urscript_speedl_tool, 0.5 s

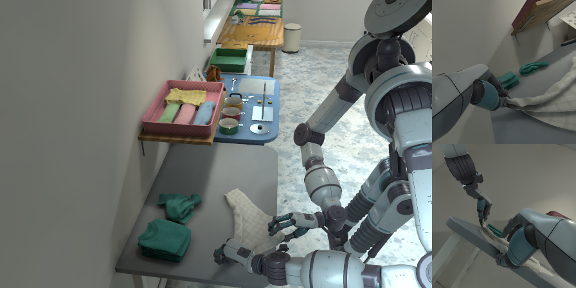R 235 1133 1027, -79 60 -10, -59 -80 -8, 47, tips 21 24 153, 30 92 155, 6 92 154. L 19 1099 888, -41 84 36, 77 53 -36, 0, tips 17 -57 153, 32 -63 155, 3 -65 156. Base. Camera 1892, -1 56 83, 100 1 0

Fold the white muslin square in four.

speedl(in_tool([0.006, -0.023, -0.019, 0.00, 0.00, 0.00]), a=5) # right
rq_move(203) # right
set_thumb([0.003, 0.037, -0.007]) # right
set_index([0.000, -0.024, -0.004]) # right
set_middle([0.000, -0.014, -0.002]) # right
speedl(in_tool([0.000, 0.000, 0.000, 0.00, 0.00, 0.00]), a=5) # left
rq_move(255) # left
set_thumb([0.000, 0.000, 0.000]) # left
set_index([0.000, 0.000, 0.000]) # left
set_middle([0.000, 0.000, 0.000]) # left
set_base([0.000, 0.000, 0.000])
